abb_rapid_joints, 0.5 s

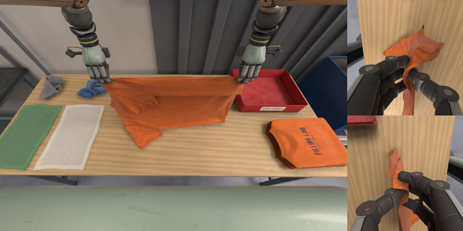R joints 124 28 -139 81 -71 40 -47, 581 -290 1158, -15 0 -99, -99 -1 15, 1, tips 0 -7 145, 23 -1 144, 0 11 148, -23 -1 144. L joints 125 28 -139 83 -70 40 -45, 576 289 1157, -15 0 -99, 99 -1 -15, 2, tips 0 13 145, 23 -2 146, 0 -6 148, -23 0 147. Torso joints 868. Base. Head 0 57. Camera 127 0 1580, 54 0 -84, 0 -100 0
T_ROB_R: MoveAbsJ [124.1,27.7,-138.9,81.0,-70.7,40.4,-46.8], vmax, fine, tool0;
T_ROB_R: g_MoveTo 0.6;
T_ROB_R: Set_thumb [0.0,-6.8,144.7];
T_ROB_R: Set_index [23.0,-1.0,143.7];
T_ROB_R: Set_middle [0.0,11.5,147.8];
T_ROB_R: Set_ring [-23.0,-0.9,144.3];
T_ROB_L: MoveAbsJ [124.6,28.0,-139.0,82.8,-70.1,40.0,-45.2], vmax, fine, tool0;
T_ROB_L: g_MoveTo 1.6;
T_ROB_L: Set_thumb [0.0,12.8,145.2];
T_ROB_L: Set_index [23.0,-2.4,145.6];
T_ROB_L: Set_middle [0.0,-6.5,147.8];
T_ROB_L: Set_ring [-23.0,-0.4,146.6];
Set_torso [867.6];
Set_base [0.0,0.0,0.0];
Set_head [0.0,57.3];

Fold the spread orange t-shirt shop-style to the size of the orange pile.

T_ROB_R: MoveAbsJ [116.7,25.1,-136.4,71.5,-70.6,37.4,-50.2], vmax, fine, tool0;
T_ROB_R: g_MoveTo 0.0;
T_ROB_R: Set_thumb [0.0,7.3,137.5];
T_ROB_R: Set_index [23.0,-2.4,143.6];
T_ROB_R: Set_middle [0.0,-0.7,143.7];
T_ROB_R: Set_ring [-23.0,-3.3,143.1];
T_ROB_L: MoveAbsJ [117.2,25.1,-136.9,72.7,-69.7,37.9,-48.8], vmax, fine, tool0;
T_ROB_L: g_MoveTo 0.0;
T_ROB_L: Set_thumb [0.0,-2.8,137.4];
T_ROB_L: Set_index [23.0,3.1,143.7];
T_ROB_L: Set_middle [0.0,3.7,143.2];
T_ROB_L: Set_ring [-23.0,6.8,143.2];
Set_base [-0.2,0.0,0.0];
